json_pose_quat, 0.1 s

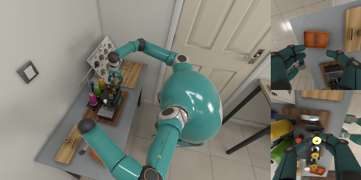R 503 -20 184, 0 0 -100, -98 -20 0, 15, tips 0 -16 145, 12 16 146, -12 16 147. L 422 433 170, 1 1 -100, 98 -21 0, 50, tips 0 34 131, 12 -33 132, -12 -33 132. Base. Camera 179 618 918, 17 -64 -75, -95 -30 4
{"right": {"position": [0.503, -0.020, 0.184], "rotation": [0.001, 0.775, -0.632, 0.001], "gripper": 0.015, "thumb": [0.000, -0.016, 0.145], "index": [0.012, 0.016, 0.146], "middle": [-0.012, 0.016, 0.147]}, "left": {"position": [0.422, 0.433, 0.170], "rotation": [0.001, -0.779, -0.627, -0.005], "gripper": 0.050, "thumb": [0.000, 0.034, 0.131], "index": [0.012, -0.033, 0.132], "middle": [-0.012, -0.033, 0.132]}, "base": [0.000, 0.000, 0.000]}

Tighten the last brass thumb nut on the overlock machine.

{"right": {"position": [0.503, -0.021, 0.184], "rotation": [0.001, 0.603, -0.798, 0.001], "gripper": 0.000, "thumb": [0.000, 0.000, 0.138], "index": [0.012, 0.005, 0.142], "middle": [-0.012, 0.003, 0.141]}, "left": {"gripper": 0.049, "index": [0.012, -0.033, 0.131], "middle": [-0.012, -0.032, 0.131]}}
